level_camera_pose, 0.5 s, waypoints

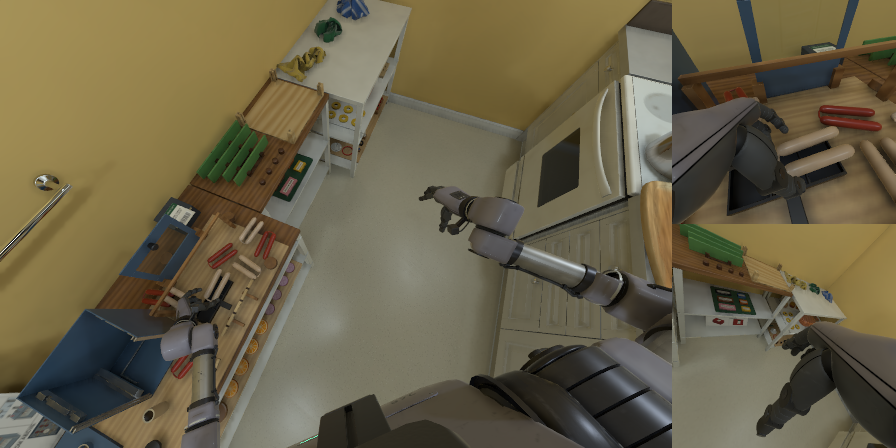R 306 644 289, 0 100 0, -33 0 94, 96, tips 15 -12 123, 26 105 124, 5 106 125, -16 106 122, -40 102 103. L -481 876 50, 26 86 43, 93 -10 -36, 46, tips 15 -4 124, 24 -88 126, 5 -43 75, -11 -40 66, -27 -38 60. Base. Camera 935, 0 93 36, 100 0 0
R577661322500600500467500594096t500500500i500500500m500500500r500500500l500500500 L380719263526586543593490464046t500500500i500500500m500500500r500500500l500500500 B500500500

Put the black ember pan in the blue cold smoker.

R576661322500600500467500594096 L381724264526587542593490465040t500496500i500504500m500500499r500500499l500499499
